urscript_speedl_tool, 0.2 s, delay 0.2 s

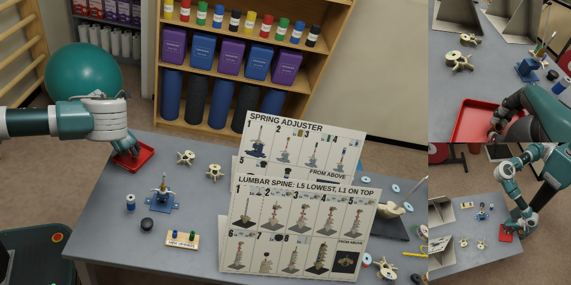R -168 806 774, 19 96 21, 72 1 -70, 8, tips 15 34 124, 23 56 125, 6 57 126, -10 42 56, -22 42 51. Base. Camera 846, 11 67 73, 99 -16 0

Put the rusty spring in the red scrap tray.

speedl(in_tool([0.001, 0.001, -0.004, 0.00, 0.00, 0.00]), a=5)
rq_move(233)
set_thumb([0.000, -0.040, 0.010])
set_index([0.001, 0.020, 0.005])
set_middle([0.000, 0.025, 0.010])
set_ring([0.000, 0.000, 0.000])
set_little([0.000, 0.000, 0.000])
set_base([0.000, 0.000, 0.00])
